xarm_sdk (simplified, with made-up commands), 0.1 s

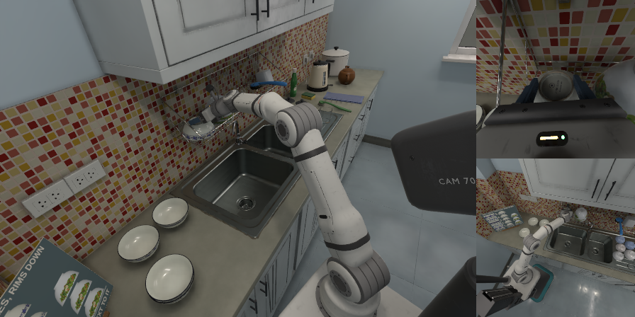R 854 -83 1156, 83 32 -46, 36 -93 0, 71. Base. Camera -4 398 1630, 63 -50 -59, -67 -74 -8
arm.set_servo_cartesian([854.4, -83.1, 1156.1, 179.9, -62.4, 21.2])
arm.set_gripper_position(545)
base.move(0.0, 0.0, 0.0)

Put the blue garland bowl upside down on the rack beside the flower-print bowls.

arm.set_servo_cartesian([854.0, -83.1, 1155.2, 179.9, -62.5, 21.2])
arm.set_gripper_position(461)
base.move(0.2, 0.0, 0.0)
